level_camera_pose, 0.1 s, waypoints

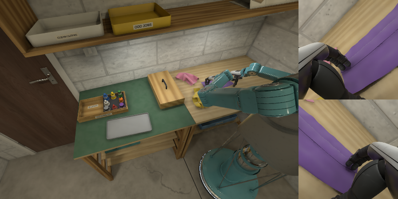R 638 784 861, -1 100 0, -27 0 96, 73, tips 15 3 125, 21 89 125, 4 92 125. L 459 784 811, 0 100 0, 27 0 -96, 74, tips 15 -3 124, 21 -90 126, 4 -92 125. Base. Camera 1609, -4 75 66, 100 6 0
R659696465499600500473500596073t500500500i500500500m500500500 L615696453500600500527500404074t500500500i500500500m500500500 B500500500

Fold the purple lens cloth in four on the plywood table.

R660696466500600500472500596039t500517500i500480500m500479500 L614696453500600501527501404039t500482500i500520500m500521500
